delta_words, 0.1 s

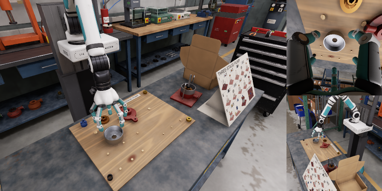R -138 493 497, 11 97 -22, 99 -13 -4, 123, tips 0 -69 147, 66 -21 147, 40 56 147, -41 57 147, -66 -22 147. Base. Camera 609, 1 59 81, 100 -1 0

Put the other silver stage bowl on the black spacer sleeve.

R right 1 down 3 near 1 tipaway 1 close 1t500502500i499500500m500499500r501499500l501500500 B500500500
